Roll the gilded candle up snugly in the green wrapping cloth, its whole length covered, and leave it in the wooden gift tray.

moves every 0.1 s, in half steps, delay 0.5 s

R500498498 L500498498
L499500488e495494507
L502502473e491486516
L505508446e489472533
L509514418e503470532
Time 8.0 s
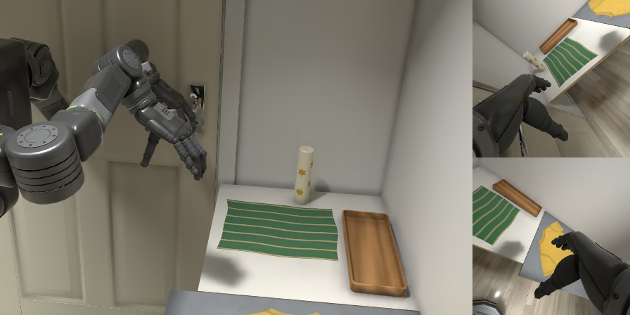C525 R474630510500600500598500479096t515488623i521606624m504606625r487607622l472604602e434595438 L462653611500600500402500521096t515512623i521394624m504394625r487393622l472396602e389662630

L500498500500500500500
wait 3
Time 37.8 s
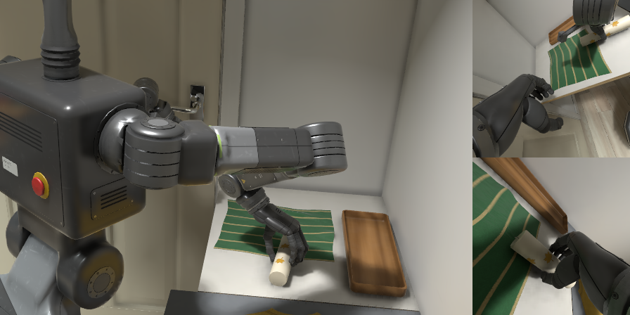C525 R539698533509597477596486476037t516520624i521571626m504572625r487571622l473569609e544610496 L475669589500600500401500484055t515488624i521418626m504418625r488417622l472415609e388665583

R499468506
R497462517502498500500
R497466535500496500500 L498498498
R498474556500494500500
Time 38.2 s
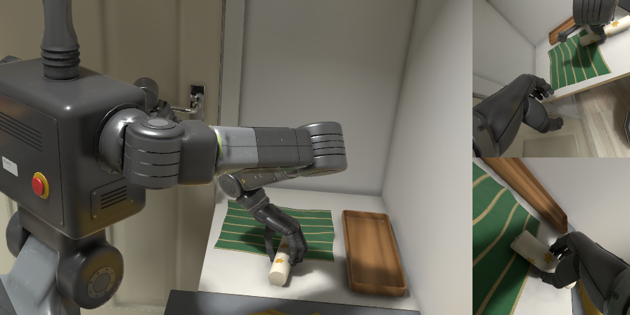C525 R539698533509597477596486477037t516519625i521571626m504572625r487570622l472568609e544610496 L475669589500600500401500484055t515488624i521418626m504418625r488417622l472415609e388665583

R498486576500494500500t499521495r501496499
R498494586502494500500
R497500591500492500500
R499500592500492500500
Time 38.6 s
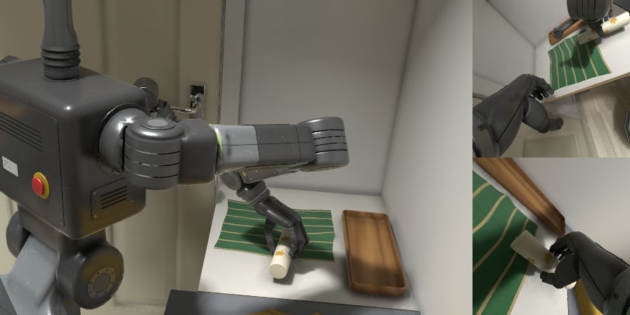C525 R539693536509597477596486478037t516519625i521571626m504572625r487570622l472568609e545607497 L475669589500600500401500484055t515488624i521418626m504418625r488417622l472415609e388665583

R497500591502492500500
R498502586502492500500
R499506572
R499510553502496500500
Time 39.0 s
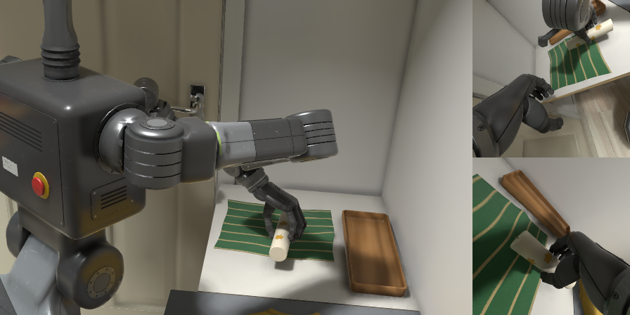C525 R539692552510597477597486482037t516519625i521571626m504572625r488570622l472568609e539608507 L475669589500600500401500484055t515488624i521418626m504418625r488417622l472415609e388665583

R500512531
R499510513502498500500
R500504502
hold
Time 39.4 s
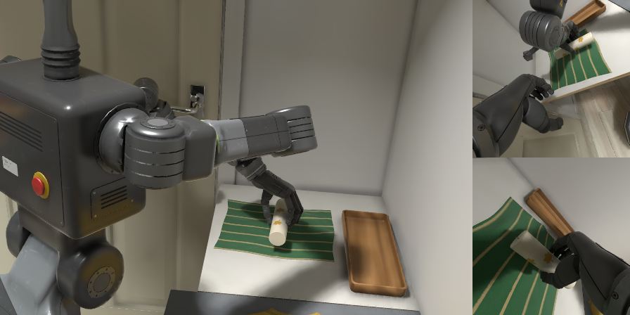C525 R539693568511597478598486486037t516519625i521571626m504572625r488570622l472568609e530610517 L475669589500600500401500484055t515488624i521418626m504418625r488417622l472415609e388665583

hold
hold
hold
R501498496
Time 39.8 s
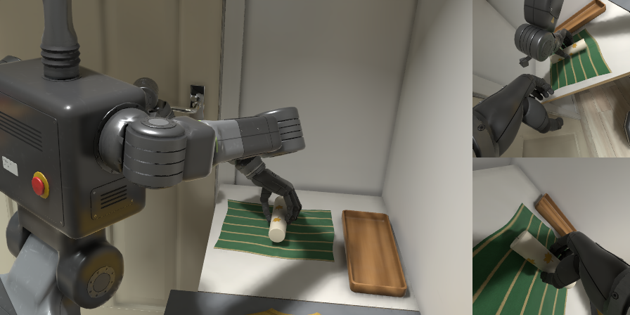C525 R539695573511597479598486487037t516519625i521571626m504572625r488570622l472568609e527613520 L475669589500600500401500484055t515488624i521418626m504418625r488417622l472415609e388665583

hold
hold
R500496498
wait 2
R502504498500498500500
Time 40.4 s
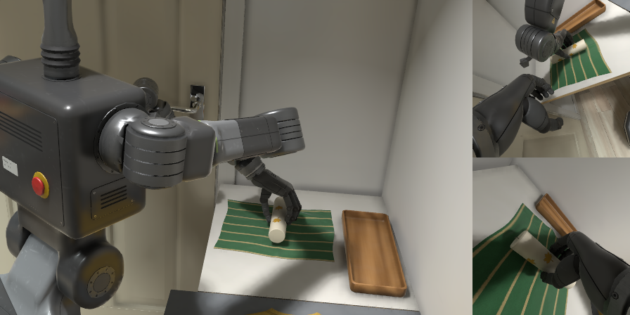C525 R539695572511597479598486487037t516519625i521571626m504572625r488570622l472568609e527613519 L475669589500600500401500484055t515488624i521418626m504418625r488417622l472415609e388665583

R502510498500496500500
R502514498500496500500
R500512498
R500508498500498500500
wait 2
Rt499516497i500490498m500497500r500497499 L502498498
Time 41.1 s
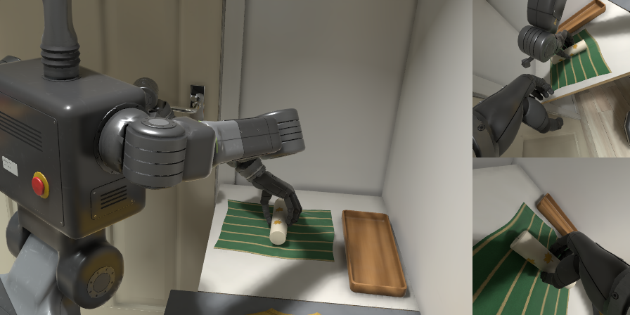C525 R539697572511597479598486489037t516519625i521571626m504572625r488570622l472568609e527614519 L475669589500600500401500484055t515488624i521418626m504418625r488417622l472415609e388665583

R500496498t499505499i500497499m500499500r500499500
Rt500499500i500501500m500501500r500501500l500501500
R500498498t500499500i500501500r500501500l500502500 L498498498
R498496498t500499500i500502500m500502500r500502500l500503500
R498492500t500498500i500502500m500503500r500503500l500503500
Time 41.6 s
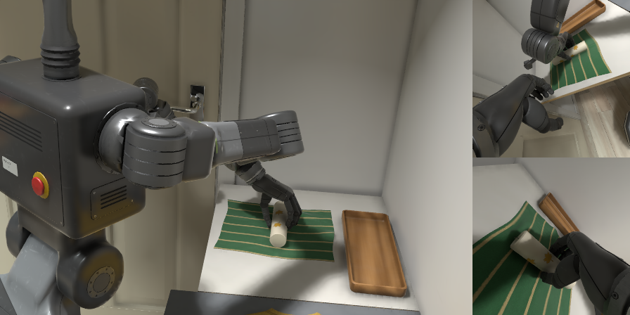C525 R539698572511597479599486490037t516519625i521571626m504572625r488571622l472568609e526614519 L475669589500600500401500484055t515488624i521418626m504418625r488417622l472415609e388665583

R497476503t500495500i500507500m500506500r500507500l500507500
R495462505t500493500i500510500m500508500r500510500l500514500
R486454501502494502500t499495500i500508500
R476454491503488503500t499498499
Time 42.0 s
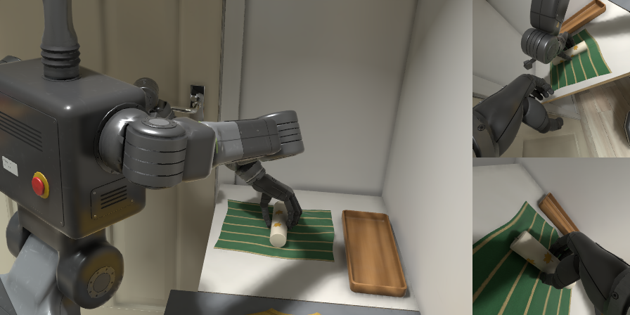C525 R539698572511597479599486490041t516517625i521573626m504573625r487572622l472570609e526614519 L475669589500600500401500484055t515488624i521418626m504418625r488417622l472415609e388665583

R460468476506478507500
R449480462508470509500t500501500
R441494451510464510500i500500499 L502498498
R438498448511462512500 L506498499
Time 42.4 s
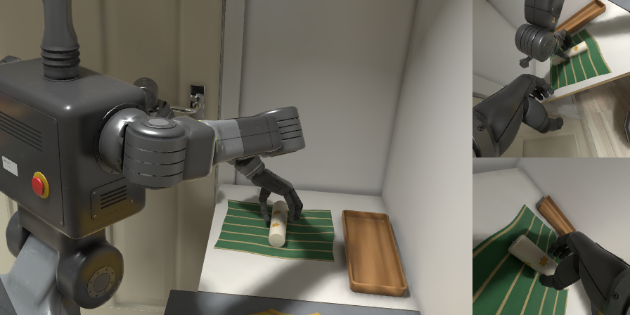C525 R538693573511597479599486491056t516511625i521582626m504581625r487581622l472583609e527611519 L475669589500600500401500484055t515488624i521418626m504418625r488417622l472415609e388665583

R434504449511460514500 L521502502
R434506449511460514500 L538508506
R434510451511462512500 L566516513500502500500
R439512456510464510500 L588524518
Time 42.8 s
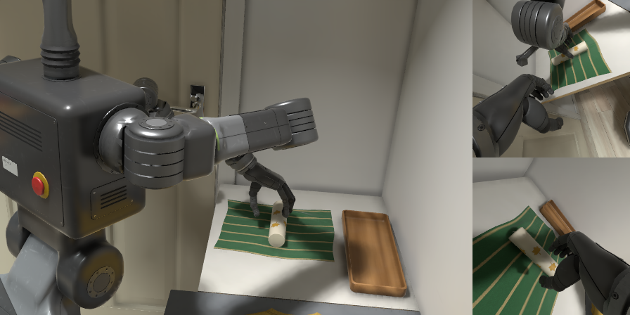C525 R529688568510599486599491508056t515511624i521583626m504582625r487583622l472584609e534605513 L475669589500600500401500484055t515488624i521418626m504418625r488417622l472415609e388665583

R452512467508472509500 L603526521
R466510476506480507500 L607528522502502500500
R483504487 L603526521502504498500
L594524519e564466513
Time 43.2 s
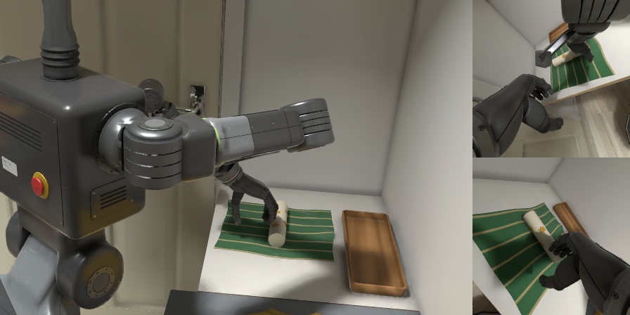C525 R517690559504600495594497533056t515512625i521583625m504582625r487583622l472584609e540603506 L482671591500600500401500484055t515488624i521418626m504418625r488417622l472415609e393664583

R498498498 L573518515e544460523
L550512512e526462527
L524506505e512478518
hold
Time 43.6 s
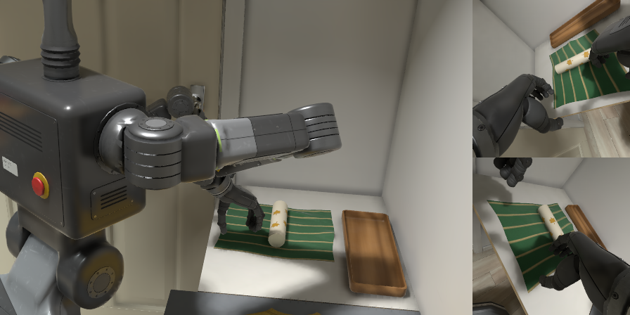C525 R509692554500600500589500546056t515512625i521583625m504582625r487583622l472584609e542604503 L501676595499600500401499486055t515488624i521418626m504418625r488417622l472415609e408661583

hold
hold
hold
hold
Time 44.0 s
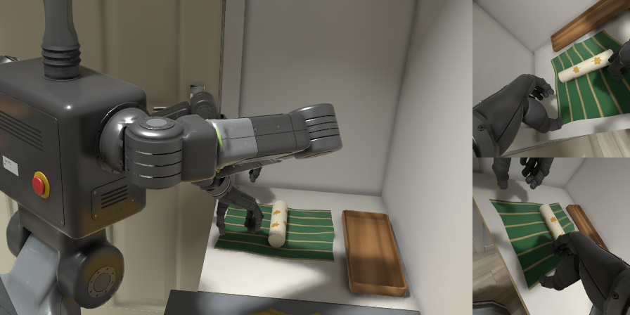C525 R509692554500600500589500546056t515512625i521583625m504582625r487583622l472584609e542604503 L512679597500600500401500486055t515488624i521418626m504418625r488417622l472415609e415655587

hold
L498498500
R498498500
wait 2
L498498498
hold
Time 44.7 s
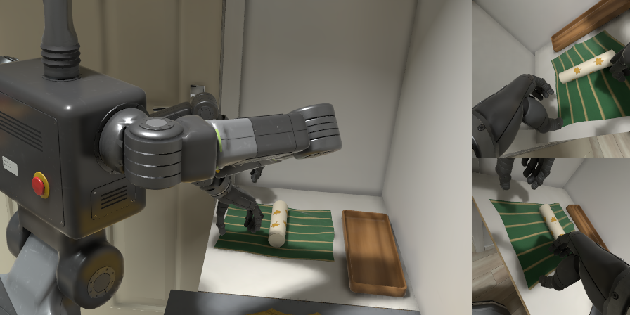C525 R509692554500600500589500546056t515512625i521583625m504582625r487583622l472584609e542604503 L513679598500600500401500486055t515488624i521418626m504418625r488417622l472415609e415655587

R500504498i500499500 L500508498
R502512498 L504528499
R503524497 L510554498
R506534499 L514576497
R505536497 L515580495
R502530498 L511574496
R500520498 L507556496
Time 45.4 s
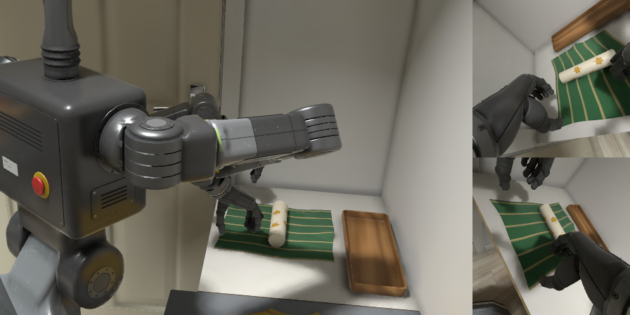C525 R509693554500600500589500546056t515512625i521582625m504582625r487583622l472584609e541605503 L513681598500600500401500486055t515488624i521418626m504418625r488417622l472415609e414655587

R498514498 L502538500
L500520498
hold
hold
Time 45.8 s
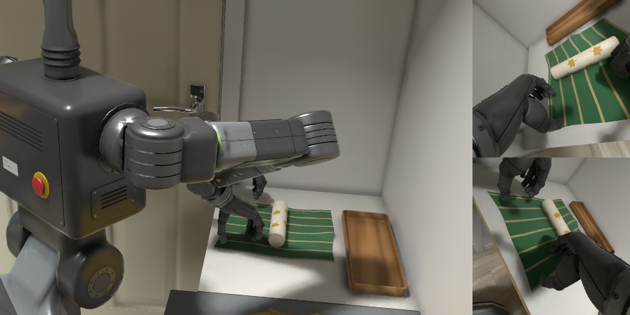C525 R510699554500600500589500546056t515512625i521582625m504582625r487583622l472584609e541609503 L516696597500600500401500486055t515488624i521418626m504418625r488417622l472415609e415658582

R498504500t500503500i500497501m500498501r500497500l500498500 L498502500t500497500i500503499m500502500r500503500l500504500
R497504503t500505500i500495500m500495500r500495500l500495500 L498504500t500495500i500504500m500505501r500505500l500506500
Ri500495500r500495500 L496504501i500505500r500505500l500506500
R495506503t501505500i500495500m500495500r500495500l500496500 L496504501t500495500i500505500m500505500r500505500l500506500
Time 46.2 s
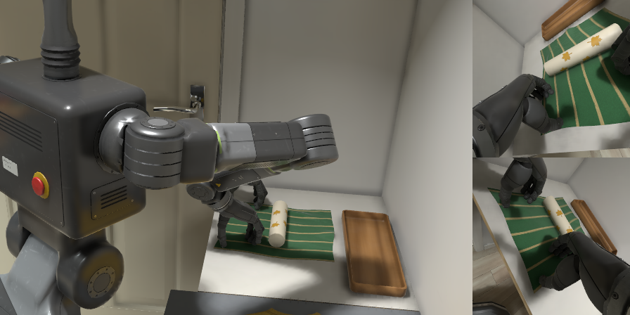C525 R510701554500600500589500546056t515511624i521582625m504582625r487583622l472584609e541610503 L516701597501600500401501486055t515488624i521418626m504418625r488417622l472415609e416659581

R495506503i500496500m500495500r500495500l500495500 L494504501t500496500i500505500m500505500r500505500l500506500
R495506503t501505500i500495500r500495500l500495500 L495504503t500496500i500505500m500505500r500505500l500506500
R495506503i500495500m500495500r500494500l500495500 L495504503t500496500i500505500m500505500r500505500l500506500
R495506503t502505500i500495500m500496500r500494500l500495500 L493504504t500496500i500505500m500505500r500505500l500506500
R495506503t502505500i500495500m500495500r500494500l500495500 Lt500495500i500505500m500505500r500505500l500505500
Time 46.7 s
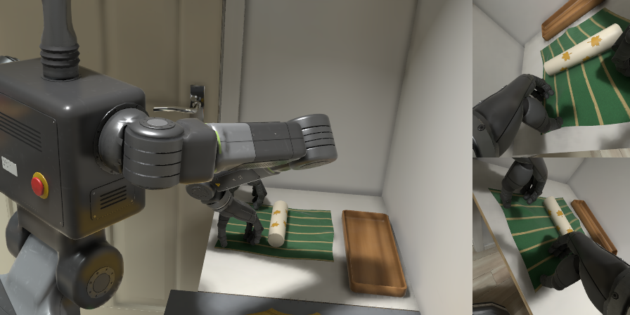C525 R510701555500600500589500546049t514514624i521577625m504578625r487578622l472580609e540610504 L516701597501600500401501486048t515485624i521422625m504422625r488422622l472422609e415659581

R494506501t502505500i500495500m500495500r500494500l500495500 L493504504i500505500m500505500r500505500l500505500
R493506504t502505500i500495500r500494500l500495500 Lt500495500i500505500m500505500r500505500l500505500
Rt502505500i500495500m500496500r500494500l500495500 L495504503t500495500i500505500m500505500r500505500l500505500
R493506504t502505500i501495500m500495500r500494500l500495500 L495504503t499495500i500505500m500505500r500505500l501505500
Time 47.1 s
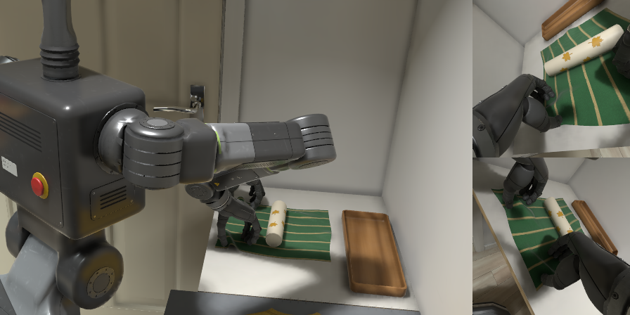C525 R509701556500600500589500546041t513517624i521572625m504573625r487571622l472574609e540610505 L515701597501600500401501486039t515482624i521428625m504428625r488428622l472429609e415660581

R495506503t501505500i501495500r500494500l500495500 L493504504t499495500i500506500m500505500r500505500l501505500
R493506504t501505500i500494500m500495500r500494500l500495500 L493504504t500495500i500506500m500505500r500505500l500505500
R493506504t501505500i500494500m500495500r500494500l500495500 L493504504t500495500i500506500m500505500r500505500l500505500
R492506502t501505500i500494500m500495500r500494500l500495500 L493504504t500495500i500506500m500505500r500505500l500505500
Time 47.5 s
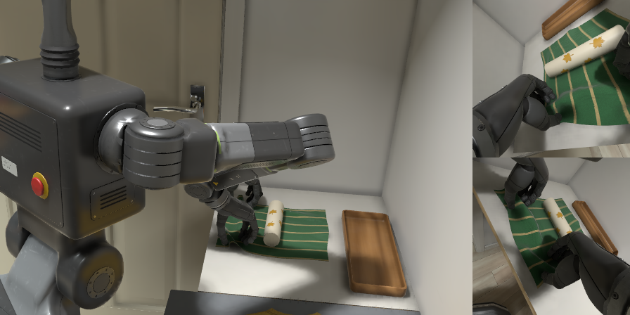C525 R509701556500600500589500546032t514521624i520568625m504568625r487564622l472568609e539610505 L515701598501600500401501486029t516478624i521434626m504434625r488434622l472436609e414660581

R492506502t501505500i500494500m500495500r500494499l500494500 Lt500494500i500506500m500505500r500505500l500505500
R492506502t501505500i500494500m500495500r500494499l500494500 L493506504t500494500i500507500m500505500r500505500l500505500
R492506502t501505500i500493499m500495500r500495500l500494500 Lt500494500i500507499m500505500r500505500l500505500
R492506502t500505500i500493499m500495500l500494500 L493506504t499494500i500508498m500505500r500505500
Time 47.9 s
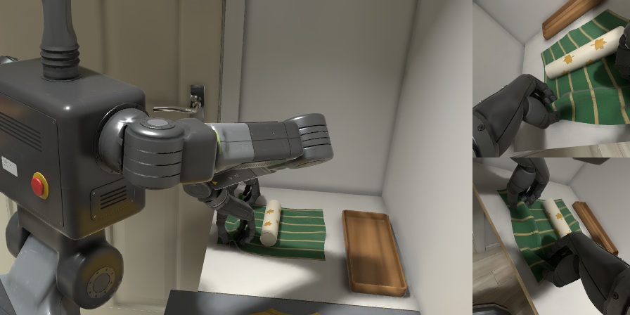C525 R508701557500600500589499546021t514526624i521563626m504562625r487556622l472561609e539611506 L514701598501600500401501486018t515473624i521440626m504440625r488441622l472442609e414660582

R492506502t500505500i500494499m500495500 Lt499494500m500505500r500506500
Rt501504500i500495499m500495500 L495504503t499494500m500505500
Rt501505500i500495499m500495500 Lt499496499i500503499m500501499
Rt502505500 Lt500491497i499507497m500503498
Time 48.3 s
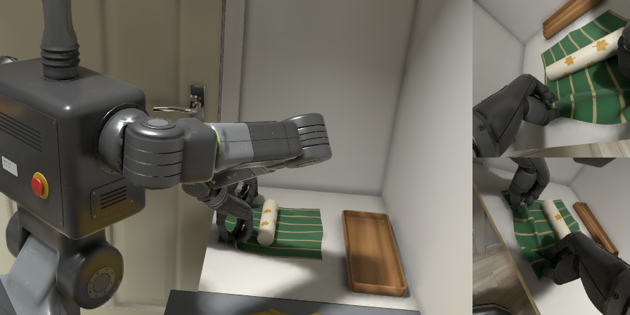C525 R507701558501600501589499546009t515532624i521556626m504556625r487549621l472554609e538611507 L514701599501600500401501486005t516466625i521447626m504446626r488447622l472448609e413660582

R498504498t502506500 Lt500486495i499510496m500504497
R500498498t502507498m501497499 L498496500m500505498
R502488498t503511497i499495498m501495498 L500486500
R506474499t503514495i499493497 L504472501
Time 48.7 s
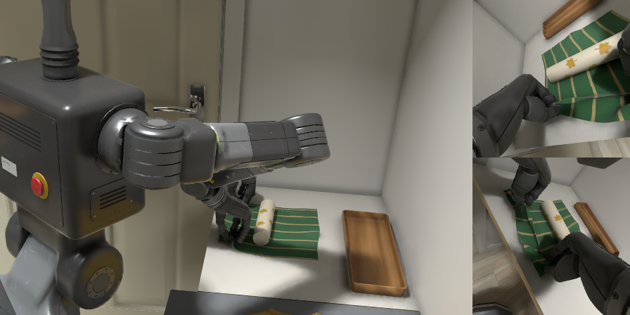C525 R507701559500600500589500546000t513536624i521550625m503550625r487547622l472549609e538611507 L513701599501600500401501486000t516463626i521449626m504451626r488453622l472451609e413660582

R508460498 L508458498
R511458496t502513496 L511456496
R511464496 L513464495
R508478498 L510478498
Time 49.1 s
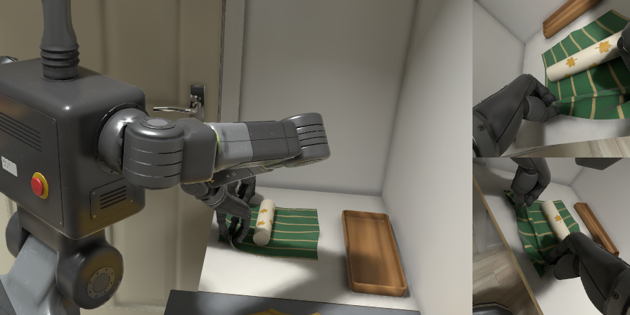C525 R507701559500600500589500546000t514537625i521549625m504549626r487547622l472549609e538611507 L513701599500600500401500486000t516463625i522449626m504451625r488453622l472451609e413660582

R504490499
hold
hold
hold
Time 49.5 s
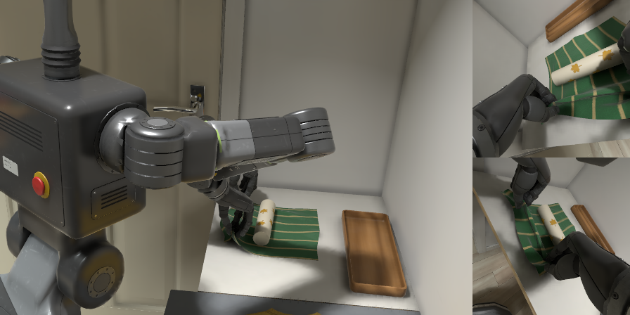C525 R508694558500600500589500546000t514538625i521550625m504549626r487547622l472549609e540606505 L515694599500600500401500486000t516463625i522449626m504451626r488453622l472451609e415658583

hold
R500496498 L500498498
R508492498 L505494497
R518488496 L514488497
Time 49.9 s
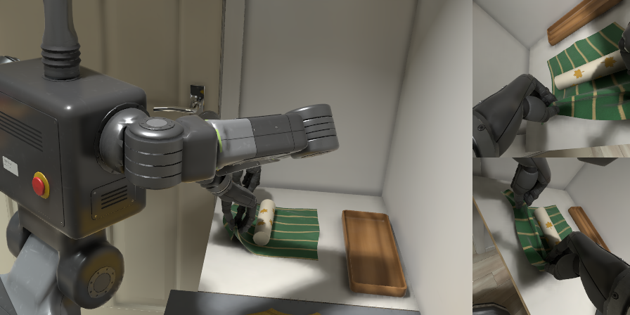C525 R509693558500600500589500546000t514538625i521550625m504549626r487547622l472549609e540605505 L516692599500600500401500486000t516463625i522449626m504451626r488453622l472451609e416657584

R534480495 L528478496
R547476492 L540474494
R560476491 L551474491
R561482489 L553482491
R560492491 L551490491
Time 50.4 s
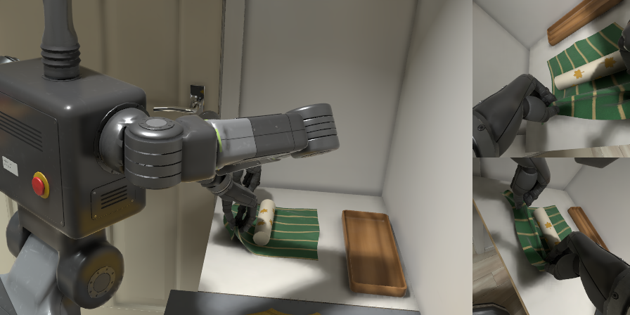C525 R511692558500600500589500546000t514538625i521550625m504549626r487547622l472549609e541604503 L517692599500600500401500486000t516463625i522449626m504451626r488453622l472451609e417657584

R554498493 L547498492
R548504494 L541504493
R540504494 L536504494e536472494
R528504496 L524504497e523476501
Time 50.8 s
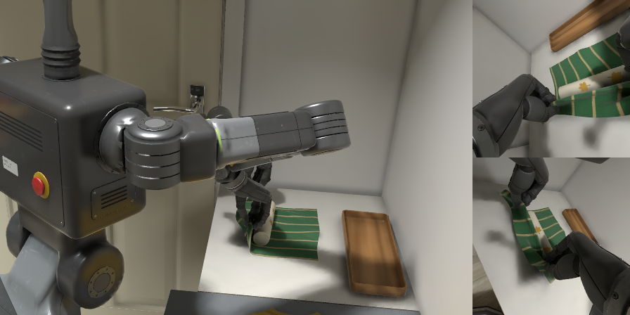C525 R521688557500600500589500546000t514538625i521550625m504549626r487547622l472549609e545599496 L526688597500600500401500486000t516463625i522449626m504451626r488453622l472451609e426652582

R518502496 L514502499e513480505
hold
hold
hold
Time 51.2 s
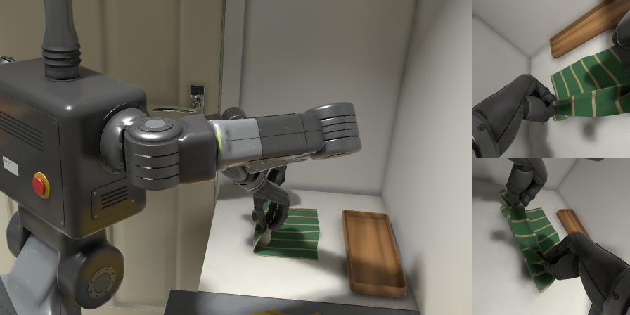C525 R531688556500600500589500546000t514538625i521550625m504549626r487547622l472549609e548598490 L535688596500600500401500486000t516463625i522449626m504451626r488453622l472451609e434647580

hold
hold
R496498501 L498498500
hold
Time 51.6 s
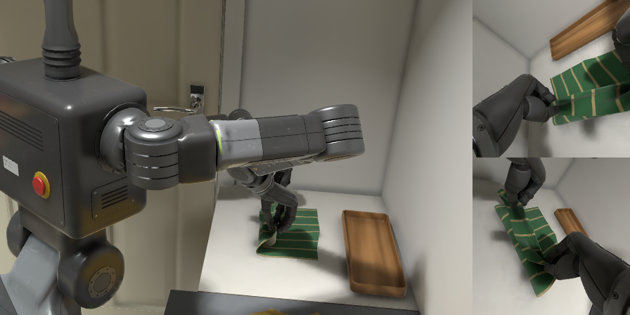C525 R534689555500600500589500546000t514538625i521550625m504549626r487547622l472549609e549598488 L537689596500600500401500486000t516463625i522449626m504451626r488453622l472451609e436645581

R496498501
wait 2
R500498500t502510497i499495498m501497498r500502500l500501500 L500498498t500489497i499507498m501502499r500498500l500498500
R504498499t501501498i500504500m500506499r500508500l499509501 L504498499t499498498i499497500m500493500r499489501l498492501e507488505
R510498498t501491500i500516502m500515500r500518500l499516501 L510498498t499508499i499487500m500488499r500485500l499482501e513482505
R516498497t501487500i500518501m500514500r499519500l499518500 L516498499t499512500i499483501m500483500r500484500l500481500e519476504
R522500495i500514500m500514500r500514500l500511499 L522500495t499513500i500484499m500486500r501491499l502488499e525476495
R525500495l501506499 L526498497500500500500t500507500i500492499r500492500l502494499e531472491
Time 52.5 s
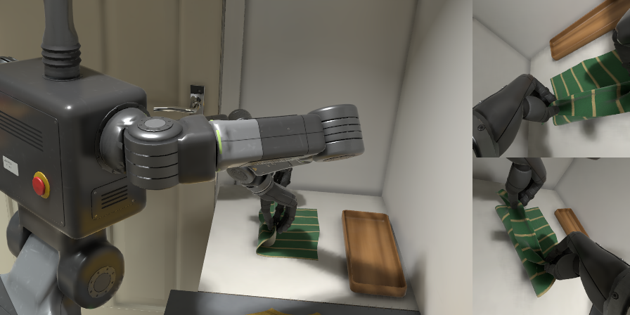C525 R533689555500600500589500546000t514538625i521550625m504549626r487547622l472549609e549598489 L537689596500600500401500486000t516463625i522449626m504451626r488453622l472451609e436645580

R528498496i500502499l501503499 L528496496i500498499r500495500l501498500e534470489
R526494497 L525490495e532470489
R522480499 L518476496e522468499
R513470501502500498500l500501500 L506458499e505468515
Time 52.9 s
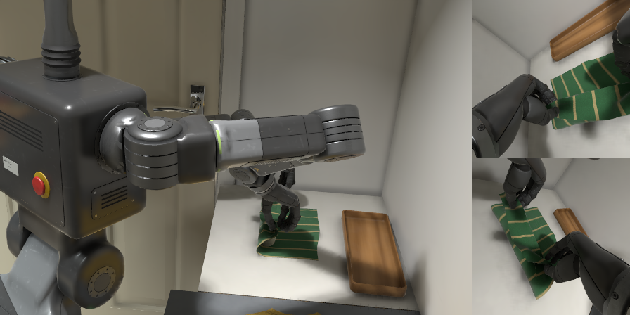C525 R536689555500600500589500546020t515529624i521565627m504562626r487565622l471566610e549598487 L539689596500600500401500486019t515471624i521436626m504437625r487438622l471433610e439641581

R490468510504504491500 L478442505e475474546
R466478522506508482500 L448434507e446488565
R438494538509514474500 L418430509e420500576
R420510548512516469500 L400432509e409506571
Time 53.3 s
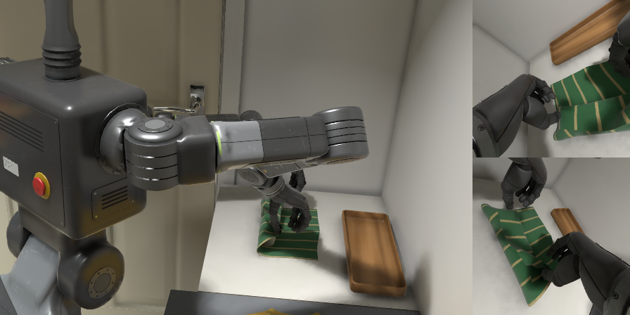C525 R541689554500600500589500546028t515525624i521568625m504568625r487569622l473570609e550597484 L545689595500600500401500486028t515475624i521432625m504432625r488432622l473429609e444636579

R411522552513518465500 L390434511e407512561
R409524552515518464500 L388432512e408508550
R412524549513518465500 L388432510
R420520546514516468500 L391430509
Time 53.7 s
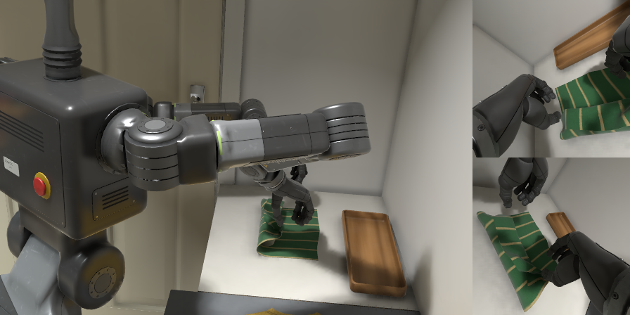C525 R539684557507600503590492543028t515525624i521568625m504568625r487569622l473571609e548597491 L540678596500600501401500486028t515475624i521432625m504432625r488431622l473429609e436633590

R436518534509514474500 L393434508
R454512524506510482500 L402438511
R478504511504506491500 L424452508
L447464503
